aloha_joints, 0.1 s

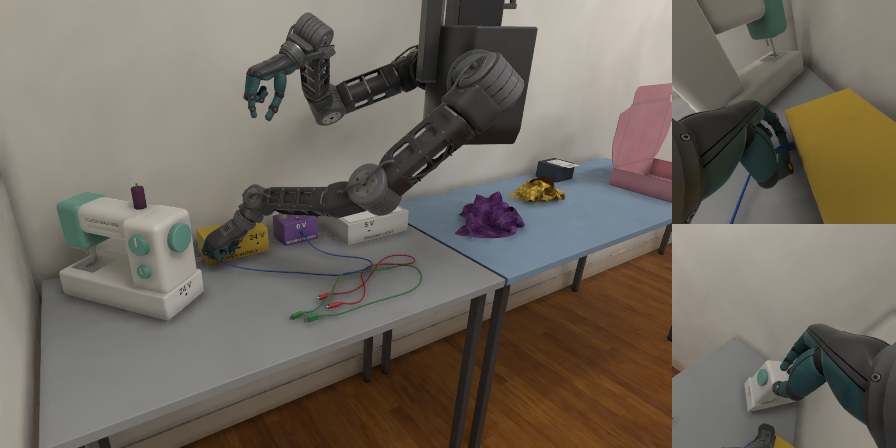R joints 66 0 -54 101 28 -91 41, 520 146 1260, 22 13 -97, 84 48 25, 10, tips 15 29 125, 15 65 125, 6 44 75, -10 41 66. L joints 42 1 -56 51 0 -53 89, 669 9 826, 14 -28 -95, -89 -46 0, 0, tips 17 -35 106, 22 -56 109, 6 -45 63, -10 -43 56. Torso joints 457. Base. Camera 457 1187 1443, -9 -91 -40, -100 10 1
[0.733, 0.025, -0.983, 0.885, 0.007, -0.930, 1.545, 0.00, 0.017, -0.035, 0.106, 0.022, -0.056, 0.109, 0.006, -0.045, 0.063, -0.010, -0.043, 0.056, 1.158, 0.003, -0.935, 1.758, 0.493, -1.593, 0.714, 0.11, 0.015, 0.029, 0.125, 0.015, 0.065, 0.125, 0.006, 0.044, 0.075, -0.010, 0.041, 0.066, 0.457, 0.000, 0.000, 0.000]

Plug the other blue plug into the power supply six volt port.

[0.729, 0.029, -0.983, 0.890, 0.008, -0.932, 1.545, 0.05, 0.017, -0.031, 0.106, 0.019, -0.060, 0.108, 0.006, -0.044, 0.064, -0.010, -0.043, 0.056, 1.158, 0.003, -0.935, 1.758, 0.493, -1.594, 0.715, 0.11, 0.015, 0.029, 0.125, 0.015, 0.065, 0.125, 0.006, 0.044, 0.075, -0.010, 0.041, 0.066, 0.457, 0.000, 0.000, 0.000]
